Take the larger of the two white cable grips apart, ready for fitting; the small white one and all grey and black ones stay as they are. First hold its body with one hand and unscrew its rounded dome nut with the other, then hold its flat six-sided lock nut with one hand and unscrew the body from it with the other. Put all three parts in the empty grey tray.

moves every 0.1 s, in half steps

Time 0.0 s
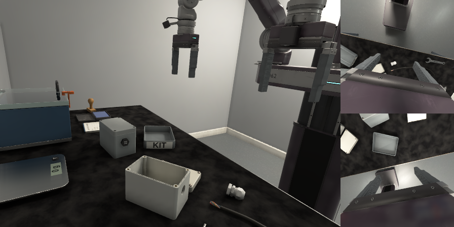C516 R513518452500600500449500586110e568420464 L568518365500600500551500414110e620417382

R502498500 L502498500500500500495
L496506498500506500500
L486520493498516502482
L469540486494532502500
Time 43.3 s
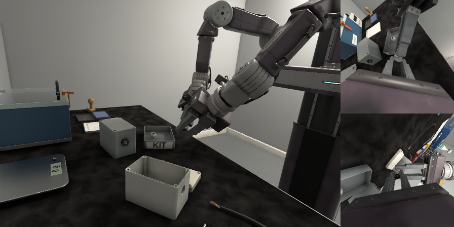C516 R515553400474545415571450451019e543459460 L512557395452570552584555504024e591467373

R502498500531444604500
R504498500531444604500
R504498502531444604500
R504496500531444604500
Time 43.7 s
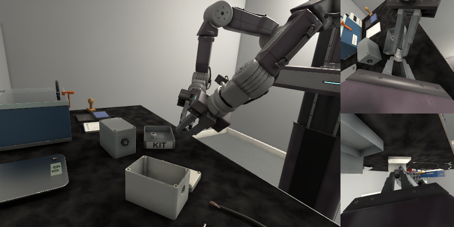C516 R514553400474545415595526485019e543459460 L512557395452570552584555504024e591467373

R504496500531444604500
R504496500531444604500
R504496500531444604500
R504498500531444604500
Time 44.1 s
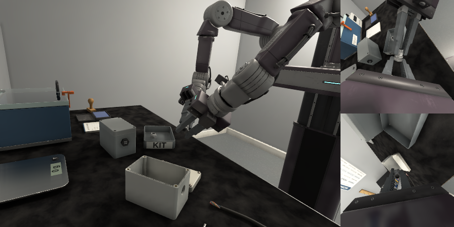C516 R514553400474545415548583529019e543459460 L512557395452570552584555504024e591467373

R504498502533444604500
R506498502533444604500
R506496502531444604500
R506496500531444604500
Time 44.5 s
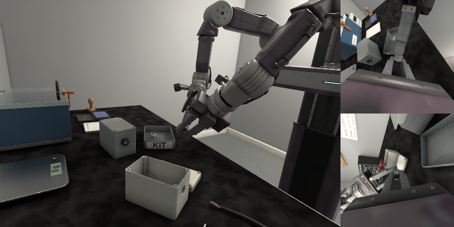C516 R515553400473545415464578552019e543459460 L512557396452570552584554504024e591467373

R504498500533444604500
R504498502533444604500
R504498502530448596500
R504498502520466561500
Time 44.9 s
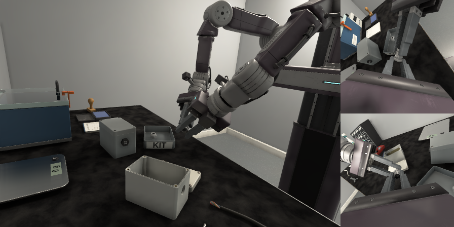C516 R515553400474545415410520538019e543459461 L512557396452570552584554504024e591467373

hold
hold
R504498502500500500500
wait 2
R504498502500500498515
hold
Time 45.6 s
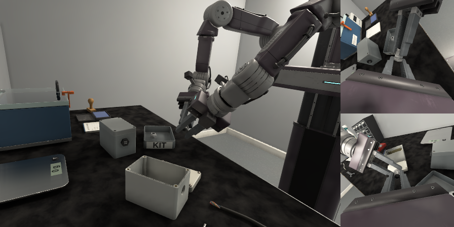C516 R514553400474545415408515536019e543459461 L512557396452570552584554504024e591467373

hold
hold
R502498498498504494500
R502498498487524457500
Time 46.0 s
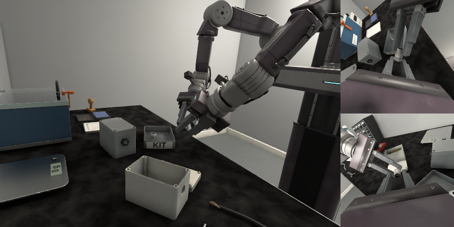C516 R515553401474546415409517537034e543459461 L512557395452570552584555504024e591467373

R504498498475544418500
R504498500468554400500
R502498500468554398500
R502500500469556396500
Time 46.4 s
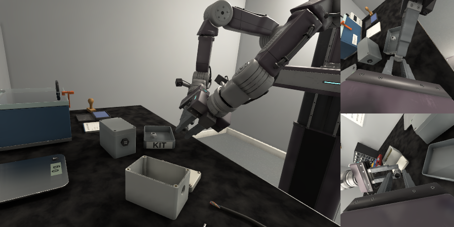C516 R515553400474546415457573553034e543459461 L512557395452570552584555504024e591467373

R502498498469556396500
R502498498467556396500
R502498498467556396500
R502498500469556396500
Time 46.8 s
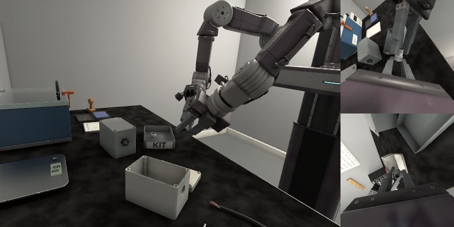C516 R515553400474546415541585533034e543459460 L512557395452570552584555504024e591467373

R502498500469556396500
R504498500469556396500
R502500498466556398500
R502498498466556398500
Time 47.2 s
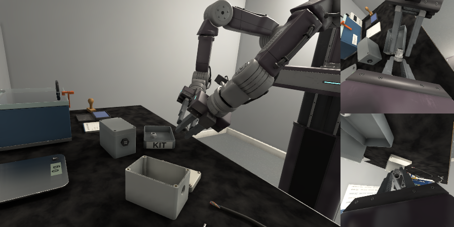C516 R515553400474546415594533489034e543459460 L512557395452570552584555504024e591467373

R502498498469556396500
R502498500469556396500
R502498500469556396500
R502498500469556396500
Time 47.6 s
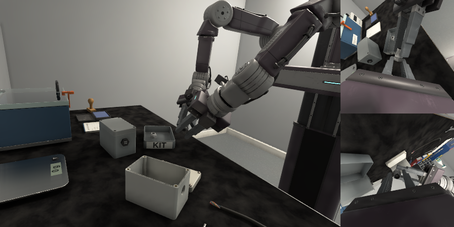C516 R515553400474546415576456453034e543459460 L512557395452570552584555504024e591467373

R502498498469556396500
R502498498469556396500
R502498498468556398500
R502498500468556398500
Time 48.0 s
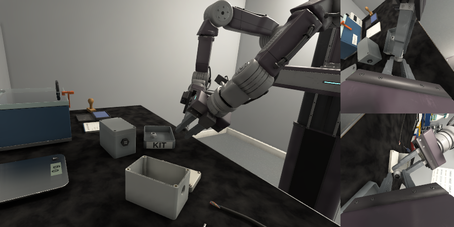C516 R514553400474546415502412452034e544459460 L512557395452570552584555504024e591467373

R504500500470552402466
R504498500480534437500
R502498500
hold
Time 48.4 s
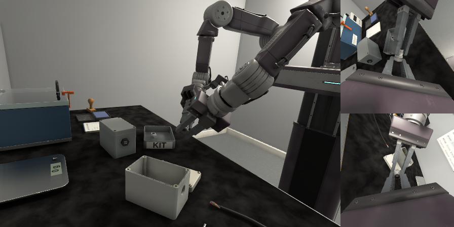C516 R515553400474545415451418471019e543459460 L512557395452570552584555504024e591467373

R502498500503496508500
R502498500513476543500
R504498500525456582500
R504498500530448600500
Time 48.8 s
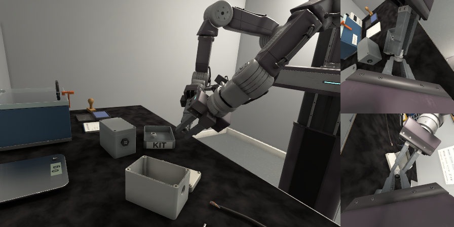C516 R515553400474546415483411457019e543459460 L512557395452570552584555504024e591467373

R504498500531446604500
R504498500531444604500
R504498500531444604500
R502498500531444604500
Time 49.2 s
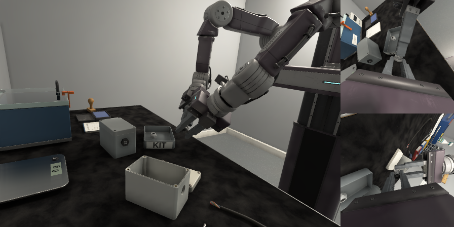C516 R515553400473545415563441449019e543459460 L512557395452570552584555504024e591467373

R504496500531444604500
R504496502533444604500
R504496500533442604500
R504498500531442604500
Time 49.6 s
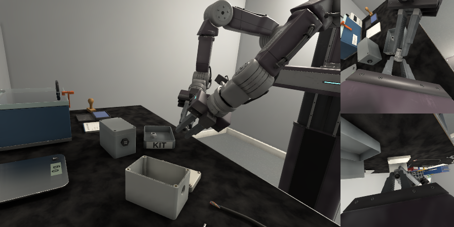C516 R514553400474546415596516479019e544459460 L512557395452570552584554504024e591467373

R504498500531444604500
R504498502531444604500
R504496502533442604500
R504496502533444604500
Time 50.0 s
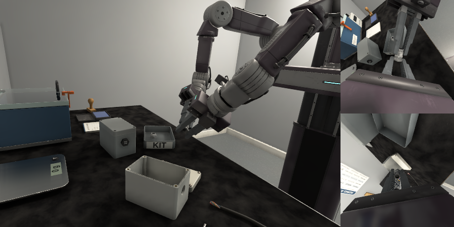C516 R514553400474545415557578524019e543459460 L512557395452570552584554504024e591467373

R506496500531444604500
R506498500531444604500
R506498502533444604500
R504498502533444604500
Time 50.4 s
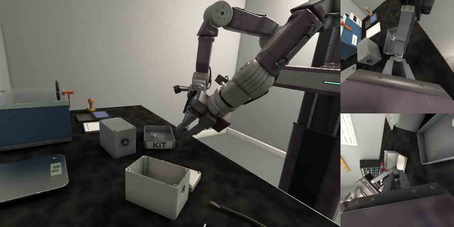C516 R515553400473545415475582551019e543459460 L512557395452570553584554504024e591467373

R504496502533444604500
R504496502533444604500
R504498502530448596500
R504498502520466561500
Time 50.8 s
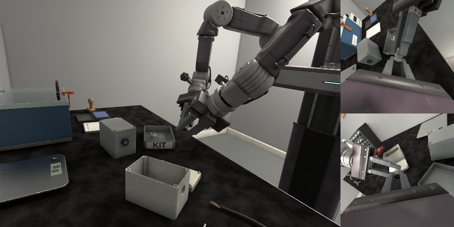C516 R515553400474545415412526541019e543459461 L512557396452570553584555504024e591467373

R504498502508488525500
R504498502502498504500
hold
hold
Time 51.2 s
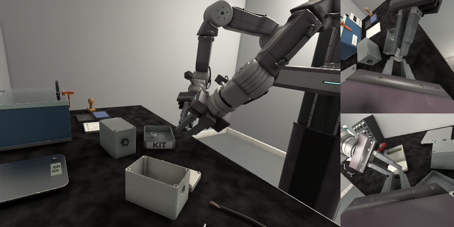C516 R515553400474545415408515536019e543459461 L512557395452570552584554504024e591467373

R502498500500500500500
hold
hold
hold
R502498500500500500500
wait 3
R504498500500500500515
hold
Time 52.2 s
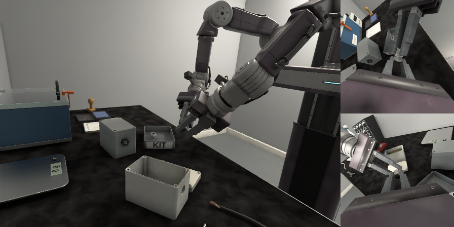C516 R515553400474545415408515535032e543459461 L512557395452570552584555504024e591467373

hold
hold
hold
R502498500492516471500
R504498502480538431500
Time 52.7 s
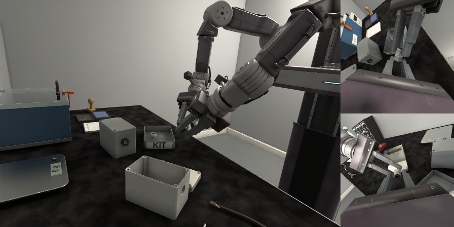C516 R515553400474545415411522539034e543459461 L512557395452570552584555504024e591467373

R504498502472552404500
R504498500468554398500
R504498500469556396500
R502498500469556396500
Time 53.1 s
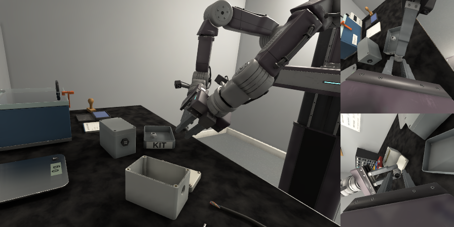C516 R515553401474546415469579552034e543458461 L512557395452570552584555504024e591467373

R502498498467556396500
R502498498467556396500
R502498500469556396500
R502498500468556398500
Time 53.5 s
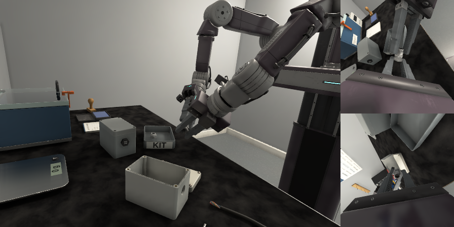C516 R515553400474546415552581528034e543458461 L512557395452570552584555504024e591467373

R504498500468556398500
R504500498467556396500
R502498498467556396500
R502498498469556396500
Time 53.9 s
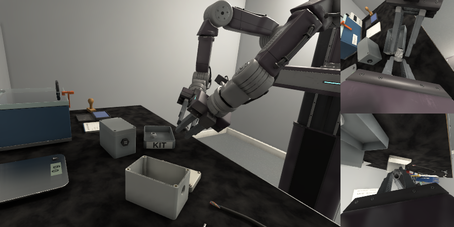C516 R515553400474545415596522482034e543459461 L512557395452570552584555504024e591467373

R502498500469556396500
R502498500469556396500
R502498500469556396500
R502498498468556398500
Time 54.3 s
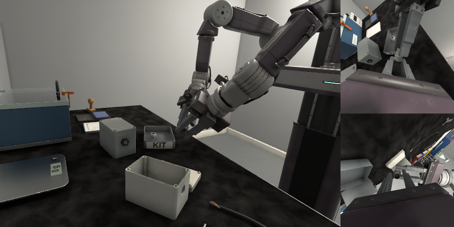C516 R515553400474546415568446450034e543458460 L512557395452570552584555504024e591467373

R502498498468556398500
R502500498467556396500
R502498500467556396500
R502498500469556396466
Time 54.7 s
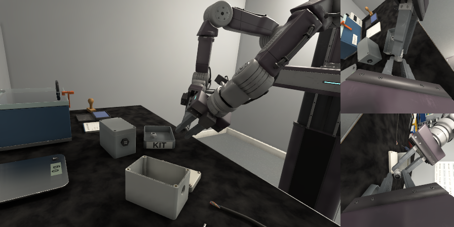C516 R515553400474545415489411456034e543459460 L512557395452570552584555504024e591467373

R502498500477542422500
R504498498488520463500
hold
hold
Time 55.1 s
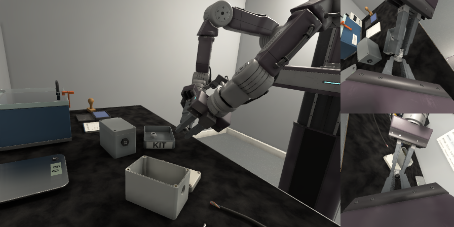C516 R515553400474545415451418472019e543459460 L512557395452570552584555504024e591467373

R502498500508484527500
R502498500522462568500
R502498500530450596500
R504498500531446604500
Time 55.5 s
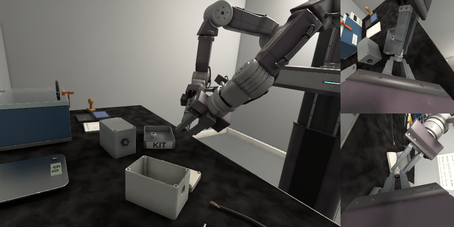C516 R514553400474546415495411454019e543459460 L512557395452570552584554504024e591467373

R504498500531444604500
R504498500531444604500
R504498502531444604500
R504498502531444604500
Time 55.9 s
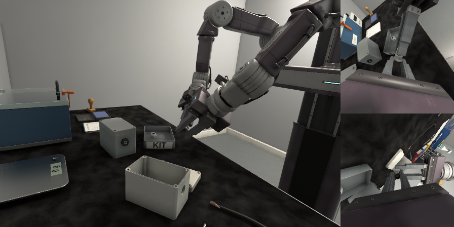C516 R515553400473545415572451451019e543459460 L512557395452570552584554504024e591467373

R504496500533444604500
R504496500533444604500
R504496500531442604500
R504498502531442604500
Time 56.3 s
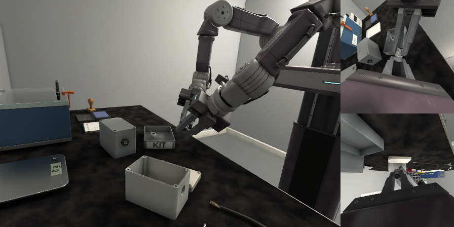C516 R515553400474545415595528485019e543459461 L512557395452570553584554504024e591467373

R504498502531444604500
R504496502533444604500
R504496502533444604500
R506496500531444604500
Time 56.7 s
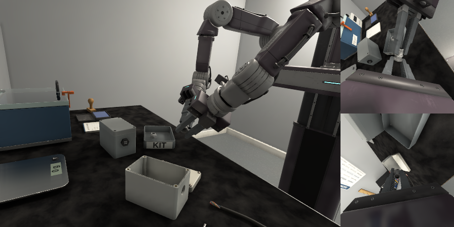C516 R514553401473546415546583530019e543458461 L512557395452570553584554504024e591467373

R506498502531444604500
R504498502533444604500
R504498502533444604500
R504496502533444604500
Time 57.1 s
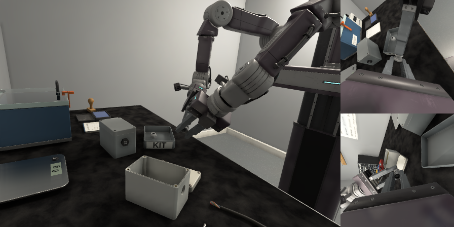C516 R515553401474545415463577552019e543459461 L512557396452570553584555504024e591467373

R506496502533444604500
R506496502531444604500
R504498502523458578500
R504498502512480537500
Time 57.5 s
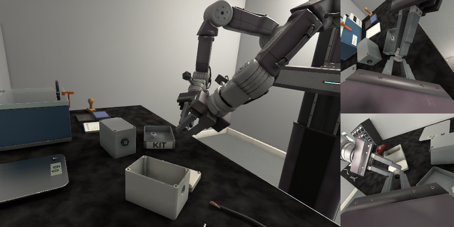C516 R515553401474545415410519538019e543459461 L512557396452570553584555504024e591467373

hold
hold
R502498500500500500500
hold
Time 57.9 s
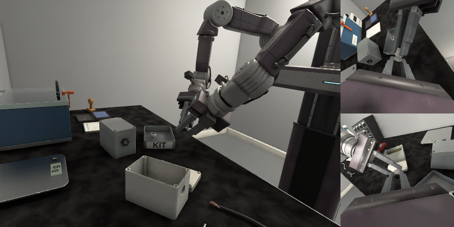C516 R515553400474545415408515536019e543458461 L512557395452570552584555504024e591467373

hold
hold
hold
R502498500500500500500
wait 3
R504498500500500500515
